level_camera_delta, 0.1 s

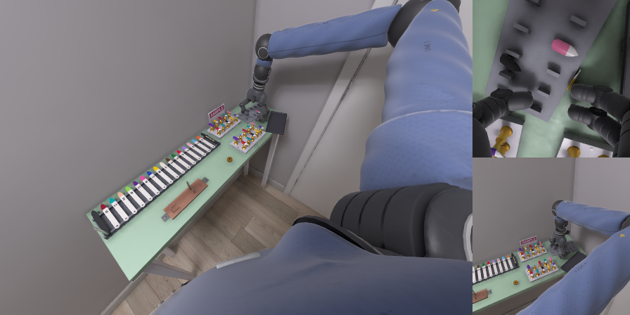R 92 557 770, -10 99 3, 88 11 -46, 46, tips 0 -35 158, 15 34 161, -15 34 160. Base. Camera 572, 0 77 64, 100 0 0

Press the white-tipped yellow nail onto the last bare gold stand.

R498500504t500500500i500500499m500500500 B500500500
